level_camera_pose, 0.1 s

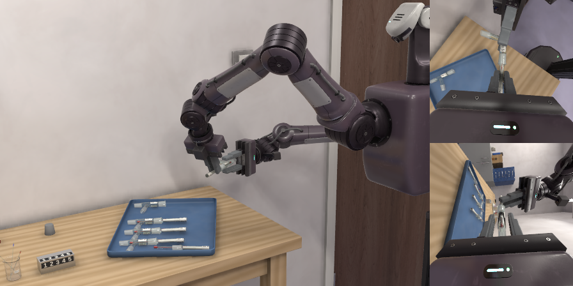R 23 484 1586, -65 0 -76, 0 -100 0, 30. L -14 474 1518, 24 88 41, 86 0 -50, 10. Camera 633, -1 25 97, 100 3 0
R506621646435500424500400500030 L497619629524588541586500450010

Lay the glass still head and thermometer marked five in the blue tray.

R510621653435500424500400500030 L493619624524588542587500450000
